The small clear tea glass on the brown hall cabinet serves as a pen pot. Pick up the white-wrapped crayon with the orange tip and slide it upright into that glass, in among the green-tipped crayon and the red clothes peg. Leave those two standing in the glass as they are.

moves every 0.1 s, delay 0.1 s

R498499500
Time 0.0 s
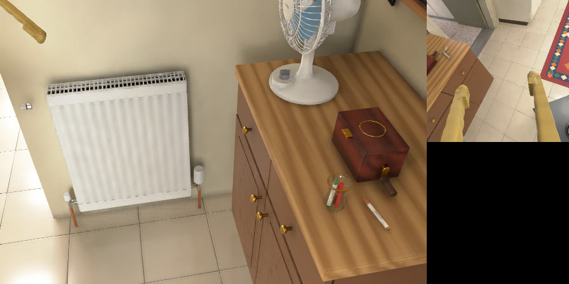C541 R417597419556573461433512427096e291500349

R501500498503503501500
R505501493507508503500
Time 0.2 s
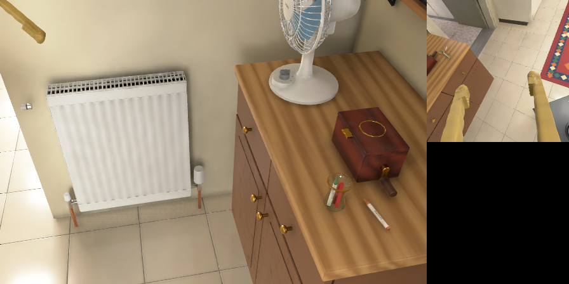C541 R418597419555574462432513428096e291500349

R510502486511514504500
R515502481516519504500
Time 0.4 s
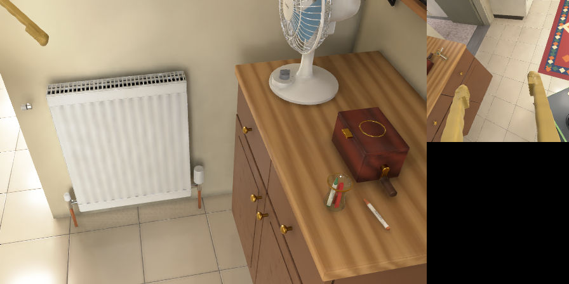C541 R420598415548579463424516437096e289499351

R518502477518523504500
R520502475518525503500
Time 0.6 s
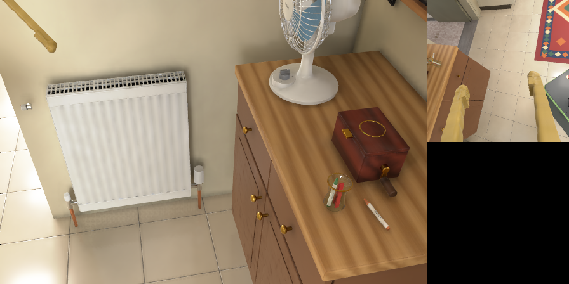C541 R424599410539586467414521454096e287499356

R523504477518525501500
R525504477518525500500
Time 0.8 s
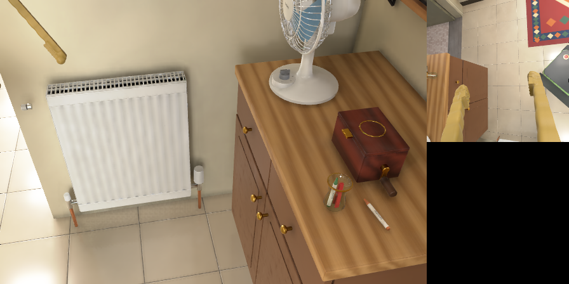C541 R430600404532591473407525474096e287498361

R527504476517526500500
R529505476517527499500
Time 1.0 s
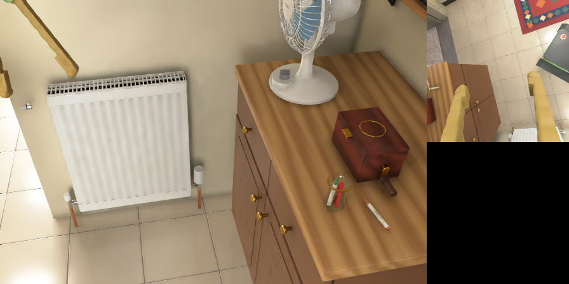C541 R436601399526594480403526497096e289497366

R532506477516527498497
R535506478516526497500
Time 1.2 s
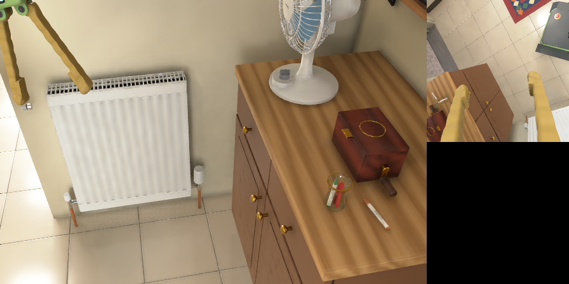C541 R443602393523596487406526520096e294496371

R539508479516526497495
R543509479516527497500
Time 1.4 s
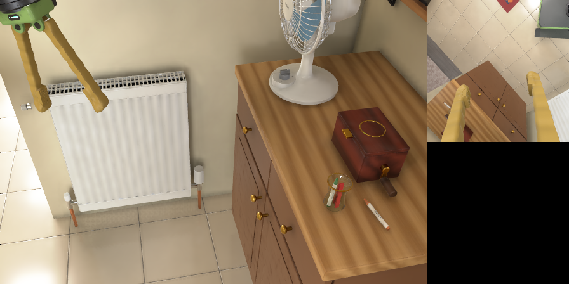C541 R452604388523597495412523542091e301495374

R547511480516527497500
R552513482515526497500
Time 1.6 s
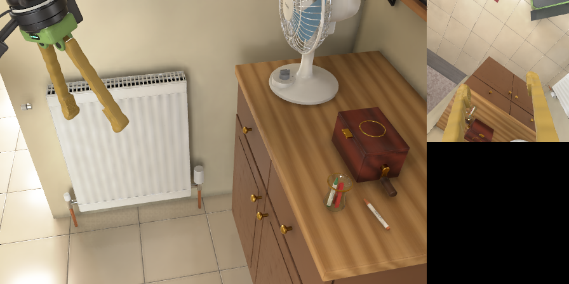C541 R463607383525597503424518562091e310494376

R555515484514525498500
R558516488513524498500
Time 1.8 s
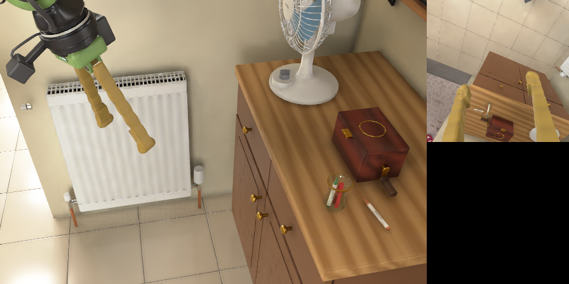C541 R475610379527596509437510577091e323495376

R558518491512523498496
R557519495511521499500
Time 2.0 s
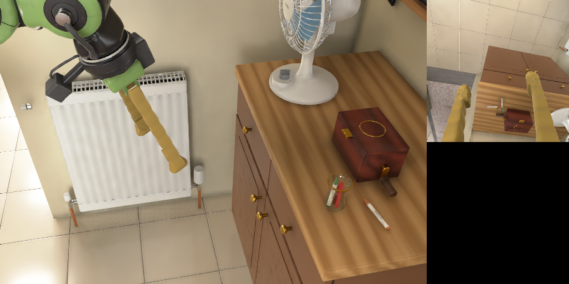C541 R488615377529595513452503588091e336496376

R558520499509519500495
R558521502507518501500
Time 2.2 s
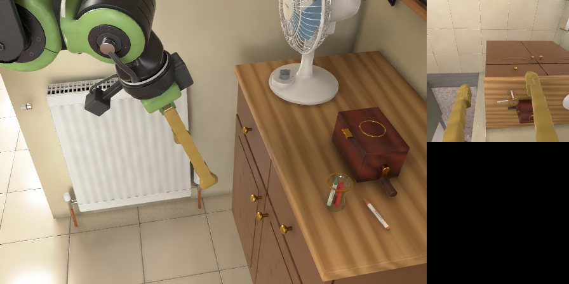C541 R501619376531594516466495594086e349499375

R557522504506517501500
R556524507505516501500
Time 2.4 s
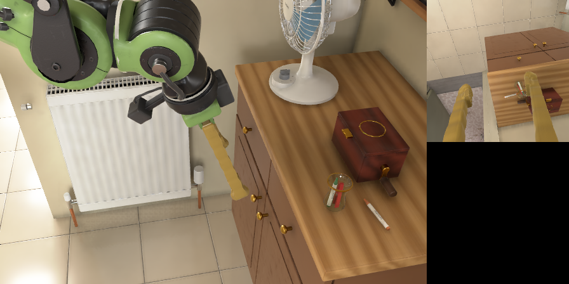C541 R514625377531594516479490597086e362504374

R555525510503515501497
R554525513502514501500
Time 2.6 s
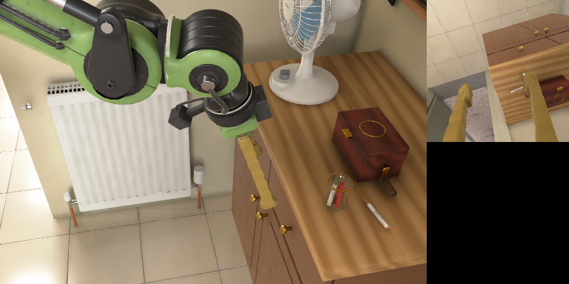C541 R527631378532594515490487599083e374510375

R553526516501514502500
R552528517500513502500
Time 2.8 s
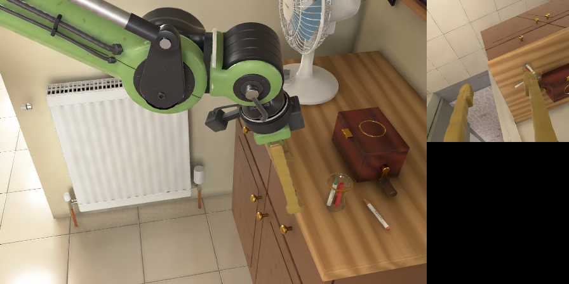C541 R539637381531594513501486599083e386517376

R551529519498513501497
R549530521497513501500
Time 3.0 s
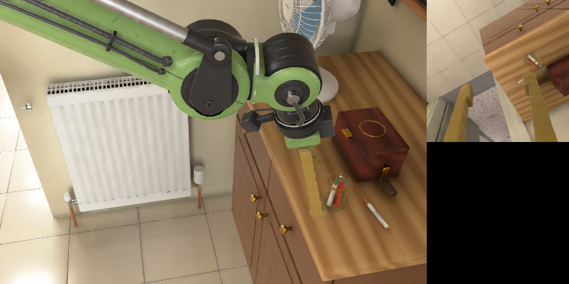C541 R550644385531595509511487598080e397526379

R547530522497512501500
R544530522496512500500
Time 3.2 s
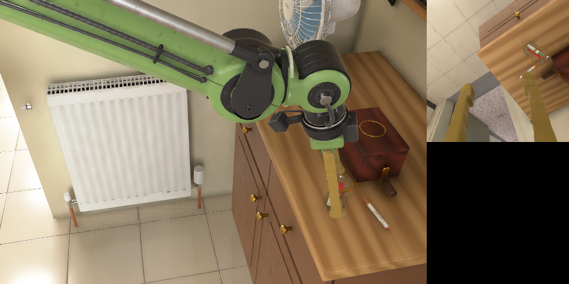C541 R561651390529595504521489597080e407536382

R540530522495512499500
R536530523495511498500
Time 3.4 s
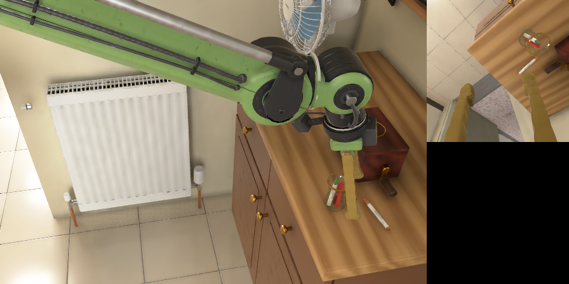C541 R570658394529596498530492595080e415547386

R534530522495510498500
R530531521495510498500
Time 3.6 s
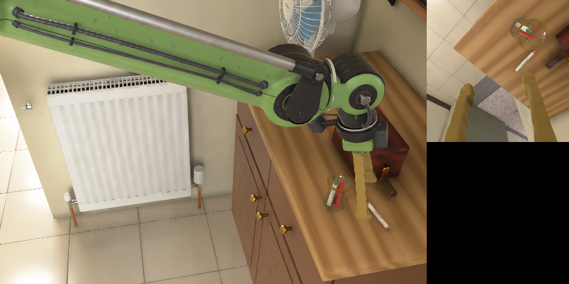C541 R578665399529595493537496593080e422558390

R526532520496509497500
R522530518496508497500
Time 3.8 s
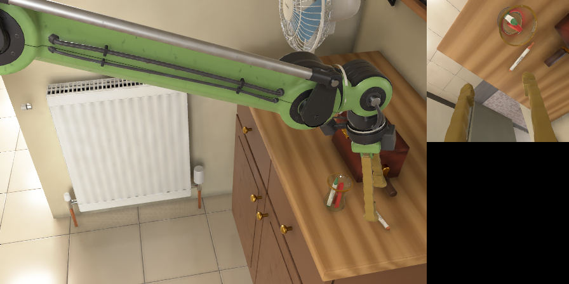C541 R584673403530595487544498590080e427569394

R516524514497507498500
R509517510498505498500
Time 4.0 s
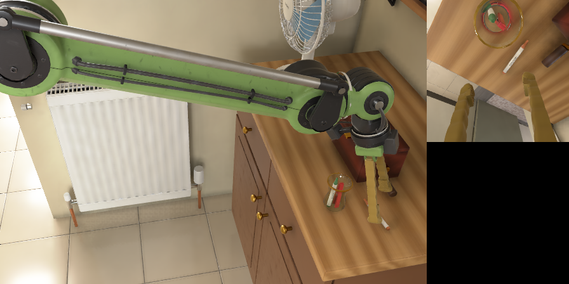C541 R588679406530594484549500587080e430579397

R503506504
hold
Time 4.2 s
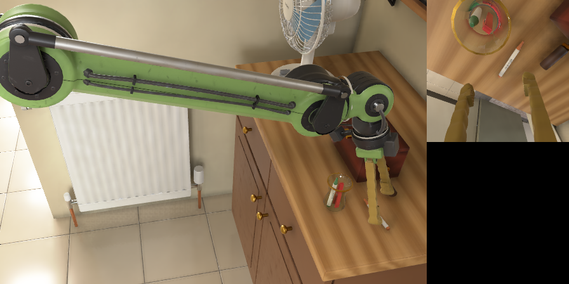C541 R589681407531593482551500586080e431582398

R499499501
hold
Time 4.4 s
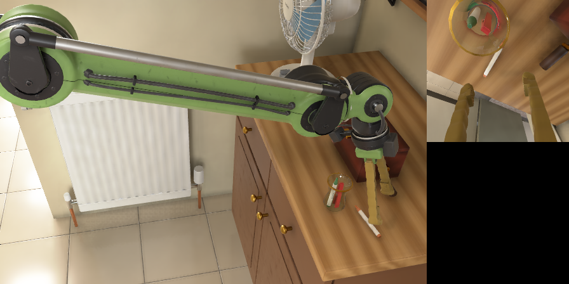C541 R589681407531593482551500586080e431581398

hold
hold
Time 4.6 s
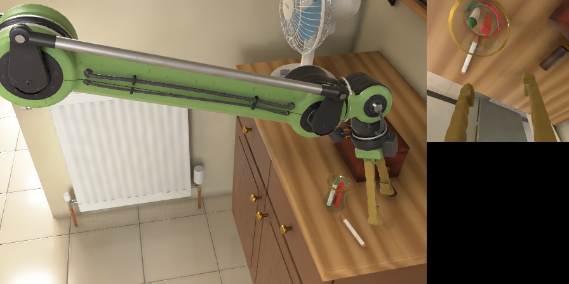C541 R589681407531593482551500586080e431581398

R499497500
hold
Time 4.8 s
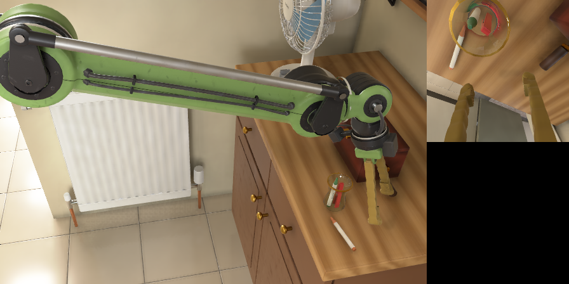C541 R589681407531593482551500586080e431581398

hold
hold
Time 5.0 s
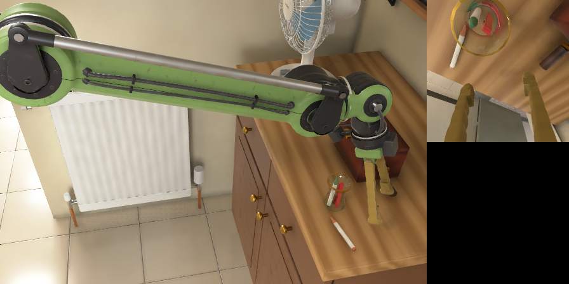C541 R589681407531593482551500586080e431581398

R500496499499492500500
R500494497499483500500
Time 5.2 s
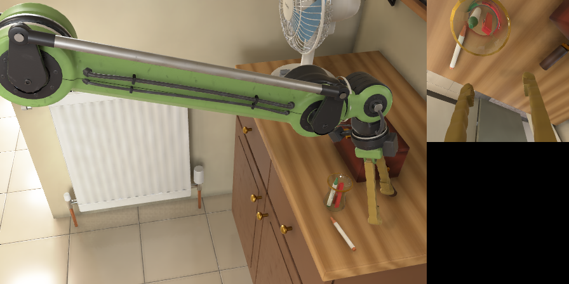C541 R589680407532593483546500589080e431580398

R499492494499475500500
R499491491499468501500
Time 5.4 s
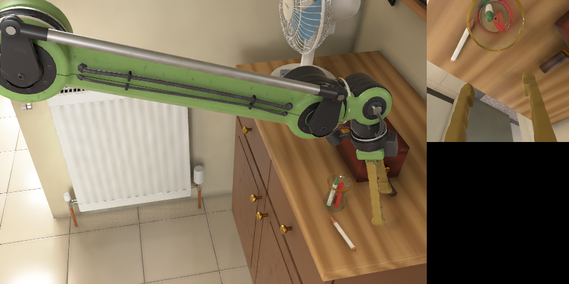C541 R589679405534593488529501596080e429575395

R498490491499464501500
R497491490499463501500
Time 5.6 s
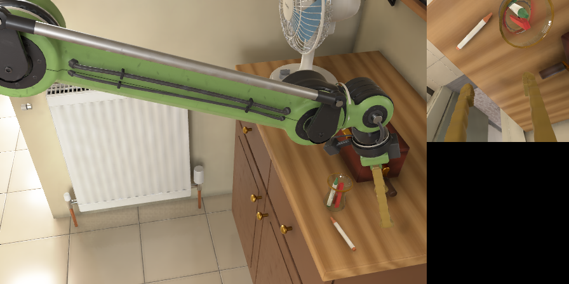C541 R589677403536593497502502600080e428571391

R496492490499464501500
R494493490499464501500
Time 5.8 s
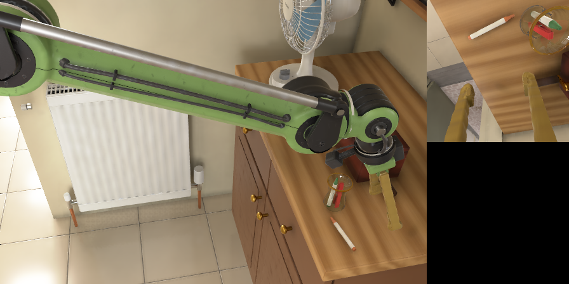C541 R588676401535594505475504597080e428569388

R492495490499463501500
R491497490499463501500
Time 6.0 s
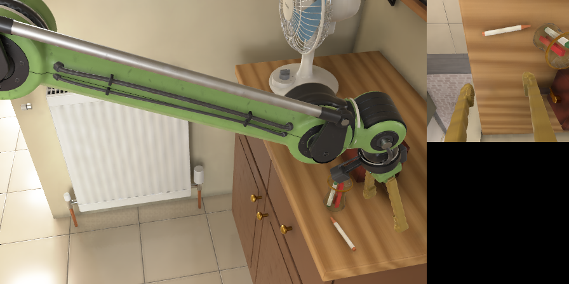C541 R586674398531594514449504586080e428569384

R490500491499464501500
R488501492499464501500
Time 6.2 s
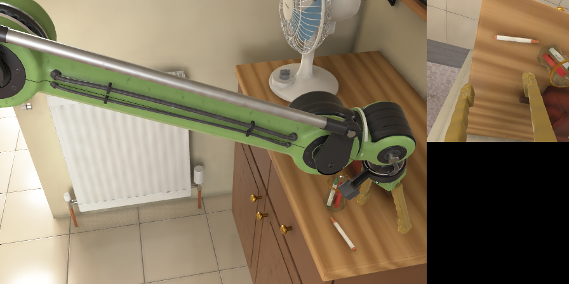C541 R584675396526594521428505569080e429570381

R487502494499464501500
R487504495499463501500
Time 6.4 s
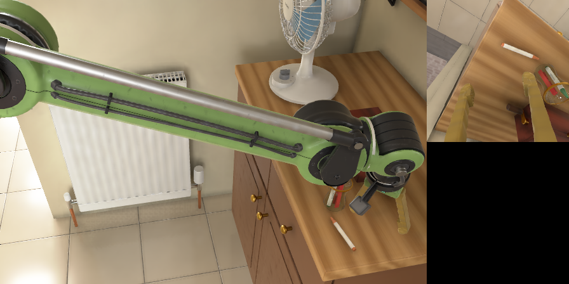C541 R581675395519595526412505547080e430572379

R487505495499463501500
R486505495499464501500
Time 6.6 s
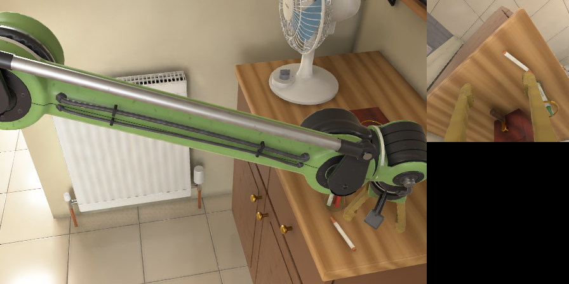C541 R579677393511595529402505520080e432577377

R487507497499464501500
R488507497499465501500
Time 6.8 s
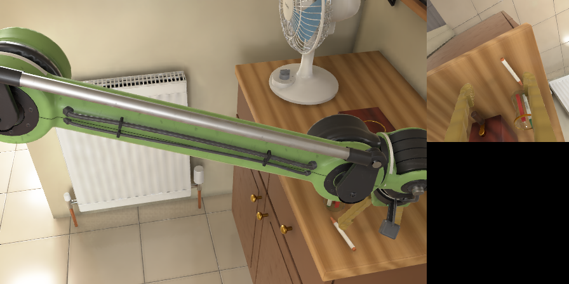C541 R576678392502595530400505492080e433582376

R491505497499474501500
R494502499499484501500
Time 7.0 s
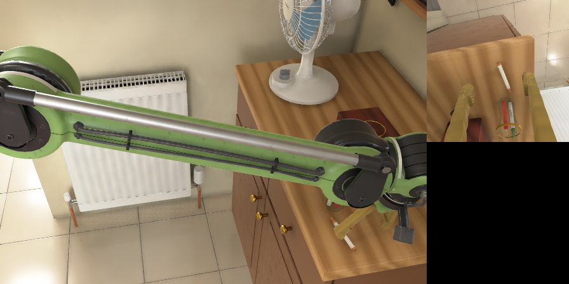C541 R573680391495595529404504471080e435587376

R497500500500492500500
R500499501500498500500
